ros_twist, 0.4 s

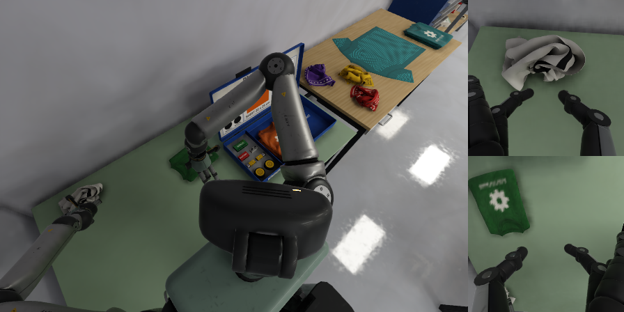R 453 -120 240, 8 0 -100, -100 -1 -8, 59, tips 0 -39 145, 23 103 129, 0 37 147, -23 100 131. L 712 358 74, 64 6 -76, 3 -100 -5, 39, tips 0 29 145, 23 -101 131, 0 -27 147, -23 -102 130. Base. Camera 54 59 1053, 38 -36 -85, -65 -76 3

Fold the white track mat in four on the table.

right_twist: {linear: {x: 0.000, y: 0.000, z: 0.000}, angular: {x: 0.00, y: 0.00, z: 0.00}}
right_gripper: {position: 0.059}
right_thumb: {thumb_x: 0.000, thumb_y: 0.000, thumb_z: 0.000}
right_index: {index_x: 0.000, index_y: 0.000, index_z: 0.000}
right_middle: {middle_x: 0.000, middle_y: 0.000, middle_z: 0.000}
right_ring: {ring_x: 0.000, ring_y: 0.000, ring_z: 0.000}
left_twist: {linear: {x: 0.017, y: 0.072, z: -0.020}, angular: {x: -0.06, y: 0.03, z: 0.36}}
left_gripper: {position: 0.048}
left_thumb: {thumb_x: 0.000, thumb_y: 0.011, thumb_z: 0.000}
left_index: {index_x: 0.000, index_y: 0.000, index_z: 0.000}
left_middle: {middle_x: 0.000, middle_y: -0.010, middle_z: 0.000}
left_ring: {ring_x: 0.000, ring_y: 0.000, ring_z: 0.000}
cmd_vel: {linear: {x: 0.000, y: 0.000}, angular: {z: 0.000}}
